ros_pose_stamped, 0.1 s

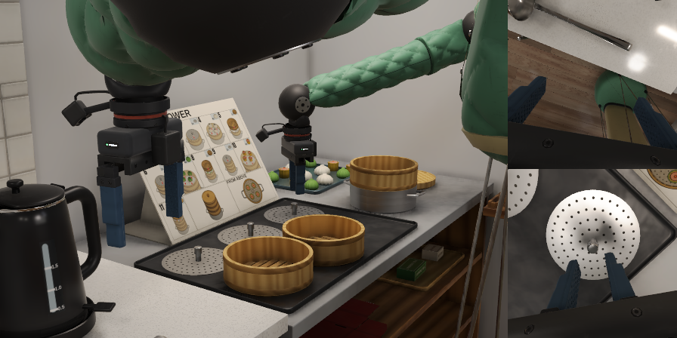R 639 -420 76, -1 1 -100, 66 -75 -1, 32. L 481 408 264, 0 0 -100, 0 -100 0, 110. Base. Camera 2 1055 529, 44 -86 -25, -89 -45 -1
right_pose: {position: {x: 0.6388, y: -0.4201, z: 0.0762}, orientation: {x: -0.935, y: -0.355, z: 0.002, w: 0.005}}
right_gripper: {position: 0.0318}
left_pose: {position: {x: 0.4815, y: 0.4077, z: 0.2645}, orientation: {x: -1.000, y: 0.000, z: 0.001, w: 0.000}}
left_gripper: {position: 0.1100}
base: {forward: 0.0000, left: 0.0000, turn_left: 0.000}

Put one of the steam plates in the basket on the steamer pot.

right_pose: {position: {x: 0.6461, y: -0.4162, z: 0.0597}, orientation: {x: -0.935, y: -0.355, z: -0.001, w: 0.004}}
left_pose: {position: {x: 0.4819, y: 0.4078, z: 0.2642}, orientation: {x: -1.000, y: 0.000, z: 0.001, w: 0.000}}
